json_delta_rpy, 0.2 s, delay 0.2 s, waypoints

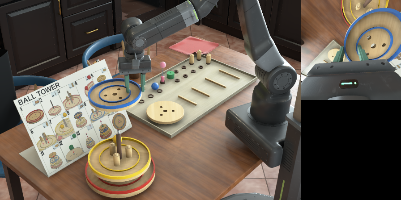R 235 485 272, -2 1 -100, 28 96 0, 42. Base. Camera -1066 1063 1152, 75 -37 -55, -44 -90 -1

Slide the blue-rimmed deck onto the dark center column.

{"arm": {"position": {"x": -27.0, "y": 35.7, "z": 15.0}, "rotation": {"roll": 1.3, "pitch": -0.3, "yaw": 20.7}, "grip": 0.29}, "base": {"forward": 0.4, "left": -0.3, "turn_left": 0.0}}
